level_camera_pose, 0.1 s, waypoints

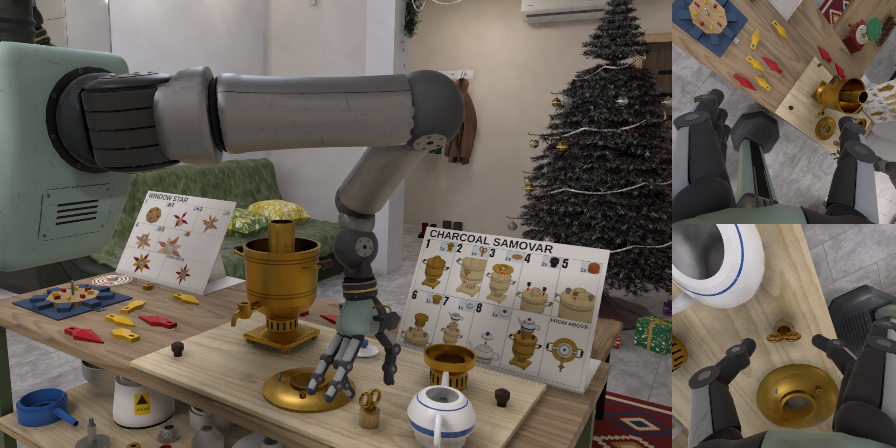R 63 447 920, 12 98 -15, -81 0 -59, 66, tips 0 -43 145, 23 99 132, 0 41 146, -23 102 129. L -561 6 1259, 29 90 32, 95 -30 -1, 126, tips 0 76 145, 23 -74 147, 0 -74 147, -23 -74 147. Base. Camera 536, 0 19 98, 100 -1 0
R516612480512598485419500441066t500500500i500500500m500500500r500500500 L360502565529590532595470499126t500500500i500500500m500500500r500500500 B500500500

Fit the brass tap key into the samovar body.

R516616480512598485420501441066t500499500i500504496
